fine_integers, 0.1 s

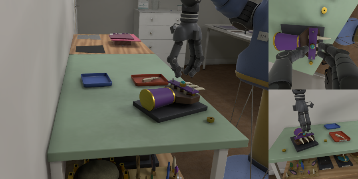R 715 31 954, 0 0 -100, -100 0 0, 28, tips 0 -26 176, 15 25 178, -15 25 178. Camera 1366 750 1225, -49 -80 -34, -86 51 3
71486,3055,95354,22164,-22217,-2,2769,0,-2555,17626,1517,2454,17824,-1517,2474,17798

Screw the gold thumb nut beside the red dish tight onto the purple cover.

70839,625,95427,23659,-20618,-21,2768,0,-2555,17616,1517,2405,17772,-1517,2489,17791
